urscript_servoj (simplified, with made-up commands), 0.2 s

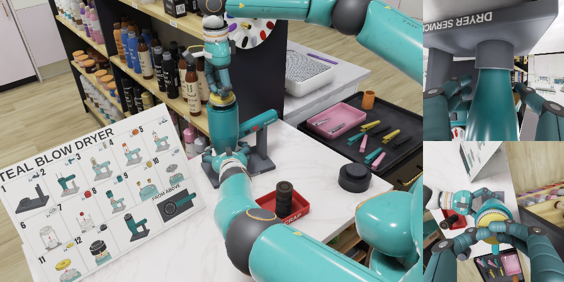R joints 102 62 -77 65 -79 96 -112, 575 -310 271, 1 0 -100, 75 -67 1, 1, tips 0 -11 131, 12 1 128, -12 12 132. L joints 91 -3 -103 43 -40 -10 52, 571 -312 84, 50 -80 -34, 85 53 1, 74, tips 0 46 145, 12 -45 147, -12 -45 147. Torso joints 477. Base. Camera 197 410 735, 40 -69 -60, -89 -45 -8
right: servoj([1.7783, 1.0751, -1.3526, 1.1367, -1.3764, 1.6740, -1.9581])
right: rq_move(254)
right: set_thumb([0.000, -0.011, 0.131])
right: set_index([0.012, 0.001, 0.128])
right: set_middle([-0.012, 0.012, 0.132])
left: servoj([1.5963, -0.0608, -1.7975, 0.7561, -0.6931, -0.1768, 0.9053])
left: rq_move(105)
left: set_thumb([0.000, 0.046, 0.145])
left: set_index([0.012, -0.045, 0.147])
left: set_middle([-0.012, -0.045, 0.147])
set_torso([0.477])
set_base([0.000, 0.000, 0.0000])

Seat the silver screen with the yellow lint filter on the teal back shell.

right: servoj([1.7800, 1.0751, -1.3522, 1.1359, -1.3761, 1.6757, -1.9582])
right: rq_move(243)
right: set_thumb([0.000, -0.014, 0.131])
right: set_index([0.012, 0.004, 0.128])
right: set_middle([-0.012, 0.015, 0.132])
left: rq_move(104)
left: set_thumb([0.000, 0.047, 0.145])
